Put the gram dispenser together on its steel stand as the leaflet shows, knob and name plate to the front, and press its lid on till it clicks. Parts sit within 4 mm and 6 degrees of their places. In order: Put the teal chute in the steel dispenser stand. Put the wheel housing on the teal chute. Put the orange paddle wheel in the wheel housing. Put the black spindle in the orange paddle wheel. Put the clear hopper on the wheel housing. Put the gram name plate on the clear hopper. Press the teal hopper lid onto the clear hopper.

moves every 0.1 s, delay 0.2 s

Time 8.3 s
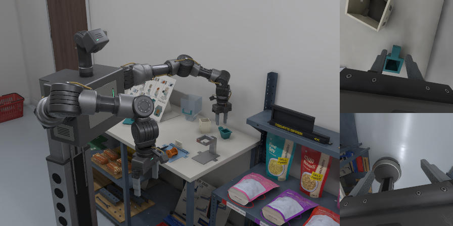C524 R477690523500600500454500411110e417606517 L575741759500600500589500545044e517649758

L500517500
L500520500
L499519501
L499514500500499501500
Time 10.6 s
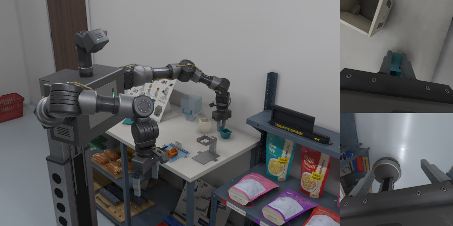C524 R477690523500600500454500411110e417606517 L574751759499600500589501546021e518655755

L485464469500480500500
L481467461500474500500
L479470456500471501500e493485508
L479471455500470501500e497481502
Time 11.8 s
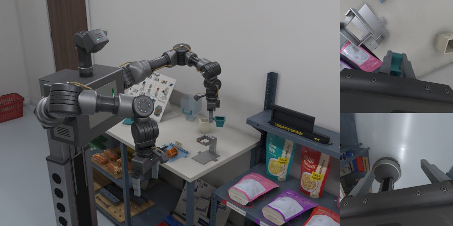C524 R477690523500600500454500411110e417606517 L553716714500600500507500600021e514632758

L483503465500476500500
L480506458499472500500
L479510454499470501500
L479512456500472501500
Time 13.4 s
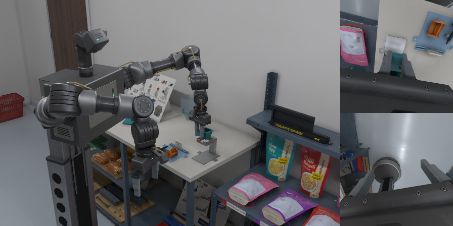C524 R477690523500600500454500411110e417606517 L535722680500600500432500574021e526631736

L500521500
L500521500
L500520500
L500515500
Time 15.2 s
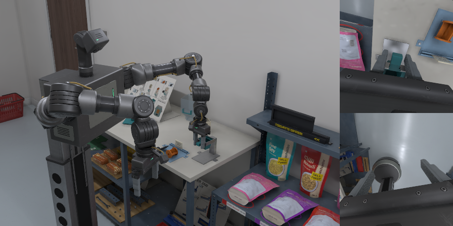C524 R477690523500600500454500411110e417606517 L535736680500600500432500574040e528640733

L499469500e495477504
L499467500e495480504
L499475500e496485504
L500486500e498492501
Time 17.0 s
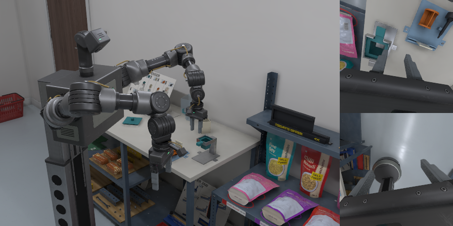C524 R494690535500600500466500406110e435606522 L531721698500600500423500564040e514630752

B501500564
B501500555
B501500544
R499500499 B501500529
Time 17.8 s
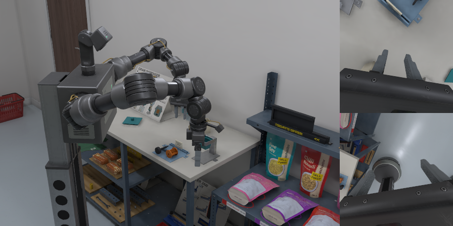C524 R525690572500600500495500400110e473606541 L512722738500600499408500539040e480630784

hold
hold
hold
hold
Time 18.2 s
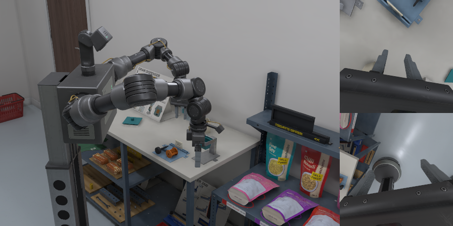C524 R525690570500600500495500400110e473606540 L513721737500600500408500539040e481630784

hold
L505501504500504500540
L512504511500509500500
L522508520500516500500
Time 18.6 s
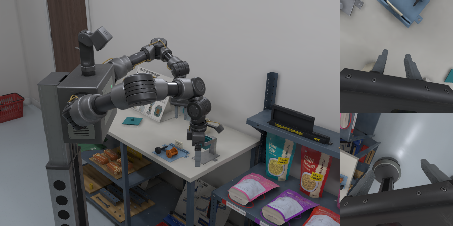C524 R525690571500600500495500400110e473606540 L513721737500600500408500539040e481630784

L531510527500523500500
L537512532500527500500
L540513535500530499500
L541513535500531499500
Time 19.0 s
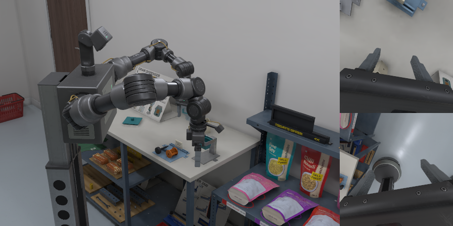C524 R525690571500600500495500400110e473606540 L521724744500600499419500558080e481632784

L541512535501530499500
L540512534501529499500e518513481
L537511531501527499500e519518479
L527509523500520499500e515514482
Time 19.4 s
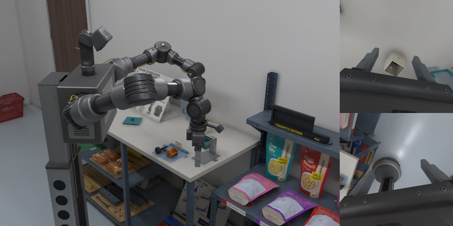C524 R525690571500600500495500400110e473606540 L538730758499600499450500587080e486635779

L517505514500512499500e510509487
L508502507501506499500
hold
hold
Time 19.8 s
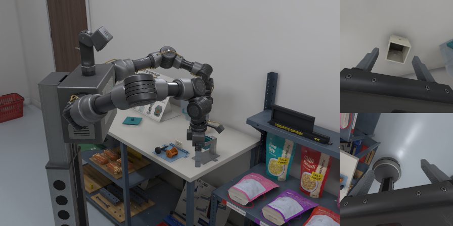C524 R525690571500600500495500400110e473606540 L550733768500600499478501598080e493641771

hold
hold
L500503500
L500507501
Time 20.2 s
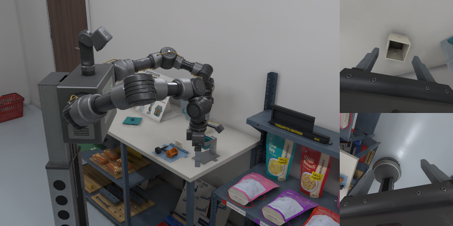C524 R525690571500600500495500400110e473606540 L551734769500600500480500598080e493641771

L499515501e501515499
L500522501e502520499
L500525501
L500523501
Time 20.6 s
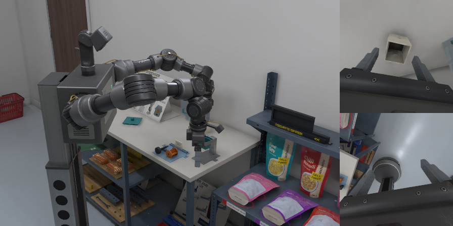C524 R525690570500600500495500400110e473606540 L551738769500600500480500598080e493644771

L500517500
L500511500
L500505500
hold
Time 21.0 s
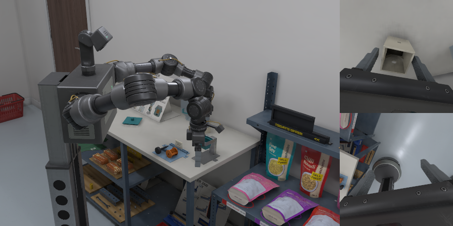C524 R525690571500600500495500400110e473606540 L551747769500600500480500598080e494651770

hold
hold
L500499499500500500460
L500499499500500500460
L500500500500500500460
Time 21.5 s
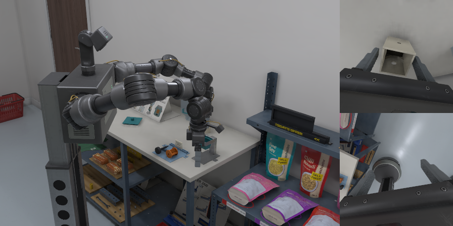C524 R525690571500600500495500400110e473606540 L551747769500600500480500598080e494652769

L500500500500500500460
L499500500500500500460
L499500500500500500490
L500500500500500500490
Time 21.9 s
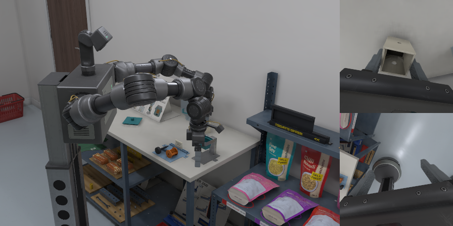C524 R525690571500600500495500400110e473606540 L551747769500600500480500598057e494652769

L500500500500500500490
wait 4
L500493500
L500485498500502500500
L499474490500509500500
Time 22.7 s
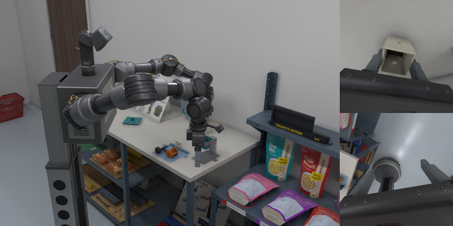C524 R525690571500600500495500400110e473606540 L551747769500600500480500598057e494652769

L498467480500518501500
L498468470500528501500
L497474463500534500500
L498477459499536500500
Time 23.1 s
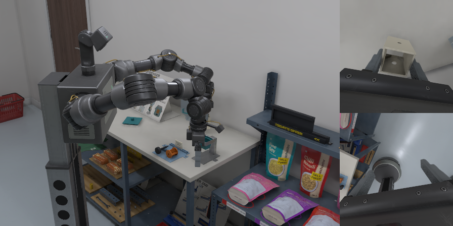C524 R525690571500600500495500400110e473606540 L551736764500600500498500600057e494645770

L498477460499536501500
L497477461500537501500
L497478460500536500500
L497478460500536500500
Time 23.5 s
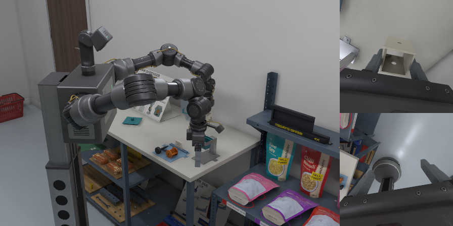C524 R525690571500600500495500400110e473606540 L549727747500600500549500587057e495635766

L497477460500536500500
L497477460500536500500e505484480
L497478460499536500500
L497482461499536501500
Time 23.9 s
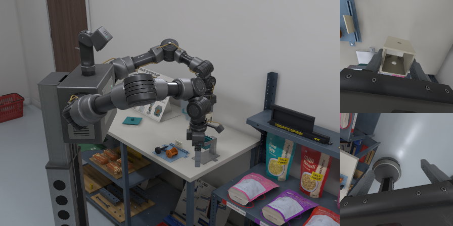C524 R525690571500600500495500400110e473606540 L548717731500600501586499551057e497627759

L498485461500536501500
L498490464500533500500
L498496467500530500500
L498501467500531500500
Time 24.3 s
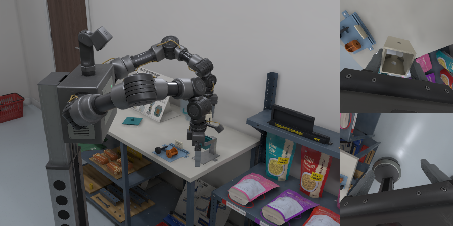C524 R525690571500600500495500400110e473606540 L547710714500600500600500501057e498620749

L497505464500534500500
L497509461499535500500
L497512462499534500500
L498511470500527500500
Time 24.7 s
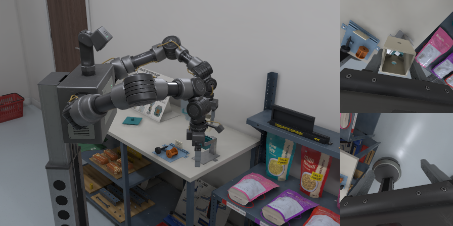C524 R525690571500600500495500400110e473606540 L546711700500600500589500455057e501618738

L499507481500518500500
L499503491500509500500
hold
L500500500
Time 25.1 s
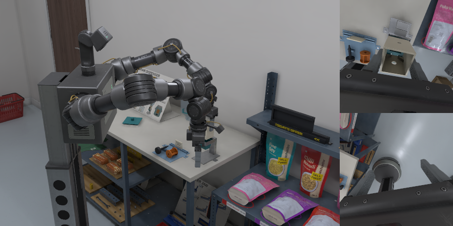C524 R525690570500600500495500400110e473606540 L545715689500600500569501427057e502619728

hold
hold
L500502500
L499505500499501500500
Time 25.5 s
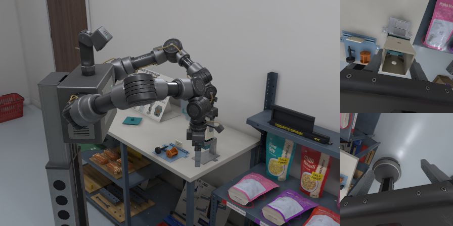C524 R525690571500600500495500400110e473606540 L545715688500600500568500427057e502619727

L499508500
L500510500
L500509500
L500507499
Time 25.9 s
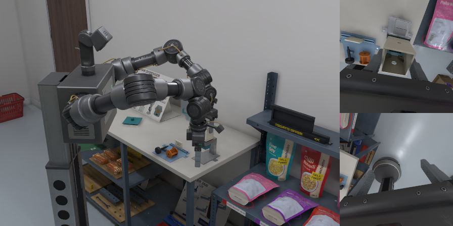C524 R525690571500600500495500400110e473606540 L545718688500600499568500426057e503621727

hold
hold
hold
L500501500500500500519
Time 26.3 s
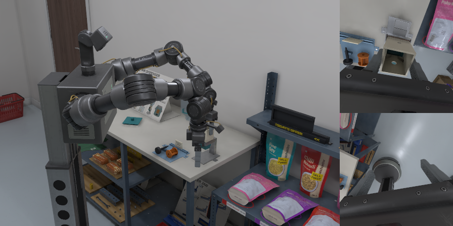C524 R525690570500600500495500400110e473606540 L545720688500600500568500426057e504623727

hold
hold
hold
L500499500
L500494500
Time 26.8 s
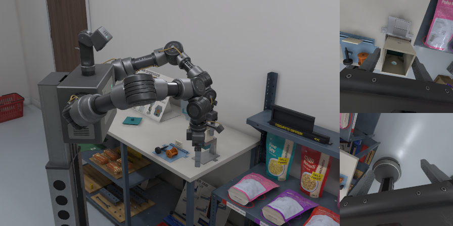C524 R525690571500600500495500400110e473606540 L545720688500600500568500426076e504623727

L499486500
L499473500
L497464501500500500460
L486467501500500500460
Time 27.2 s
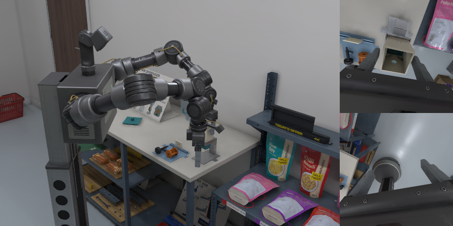C524 R525690571500600500495500400110e473606540 L545718688500600500568500426076e503621727

L473477501500500500460
L460490503500500500460
L453500503500500500468e491489523
L452513503e495498519
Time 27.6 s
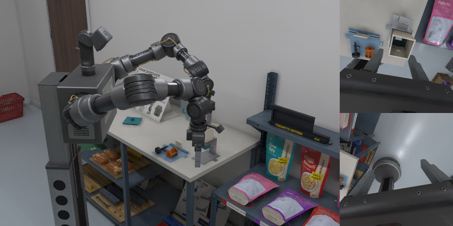C524 R525690570500600500495500400110e473606540 L539705688500600500568500426053e499612731

L455524502e500508514
L463535502e506519508
L469542501e510525503
L472545502
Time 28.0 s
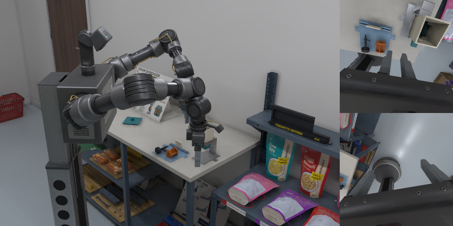C524 R525690571500600500495500400110e473606540 L520710690501600500568499426021e497611740

L473544502
L474541502
L476537501
L482528500
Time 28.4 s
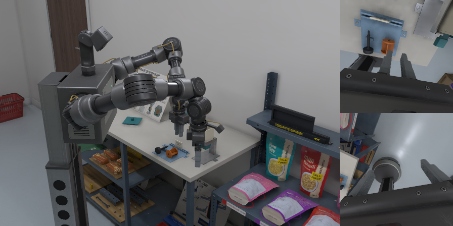C524 R525690571500600500495500400110e473606540 L508728691500600500568500426021e501622740

L489517500
L495508500e502510501
Le501506502
hold
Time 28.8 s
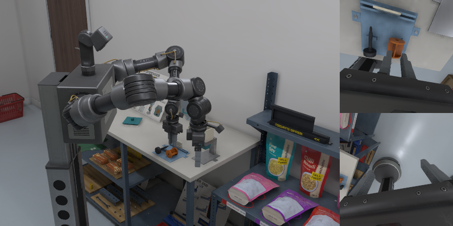C524 R525690571500600500495500400110e473606540 L500740691500600500568500426021e504632739

hold
hold
L500504501
L500509501
L500516501
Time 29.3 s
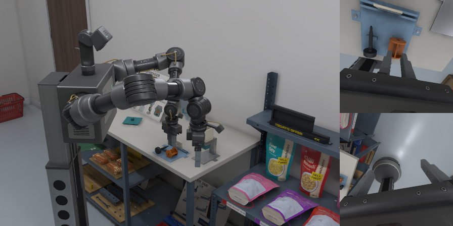C524 R525690571500600500495500400110e473606540 L500741691500600500568500426021e505634739

L500519500501500500500
L500517500
L500512499e501516501
L500506500e500512504
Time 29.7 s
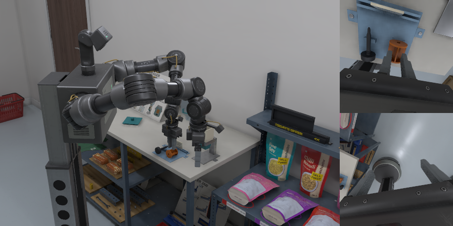C524 R525690571500600500495500400110e473606540 L500747691500600500568500426021e505639739

Le500504502
hold
hold
hold
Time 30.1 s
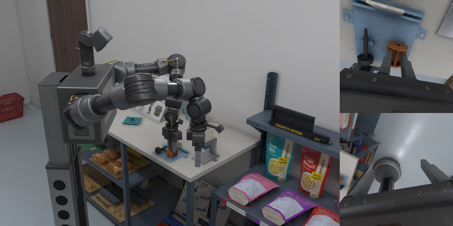C524 R525690571500600500495500400110e473606540 L500750691500600501568500426021e506643739

L500500499500500500478
hold
hold
hold
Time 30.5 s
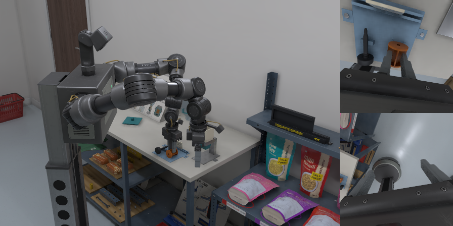C524 R525690570500600500495500400110e473606540 L500750691500600501568500426021e506643739

hold
hold
hold
hold
L500492500
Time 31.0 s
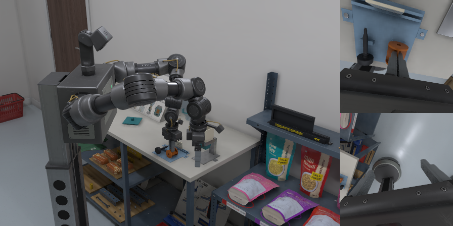C524 R525690571500600500495500400110e473606540 L500750691500600501568500426002e506643739

L501482500
L505468500
L511457500
L517450500
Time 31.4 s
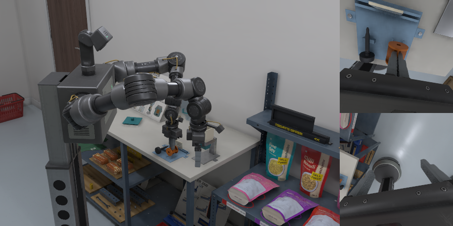C524 R525690571500600500495500400110e473606540 L500745691500600500568500426002e505640739

L522448499e489460505
L524447498e487459503
L525447498e486461501
L527448499e487466499
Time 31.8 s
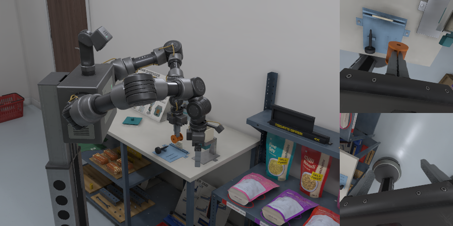C524 R525690571500600500495500400110e473606540 L508724691500600500567500426002e502625742

L530452499e489471496
L538462498e494480489
L547475497e500491480
L552491497500500500500e506502474
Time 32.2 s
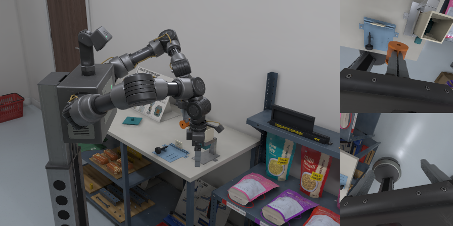C524 R525690571500600500495500400110e473606540 L520703690500600500568500426002e497610742

L551503498
L540508499
L525507499
L511504500
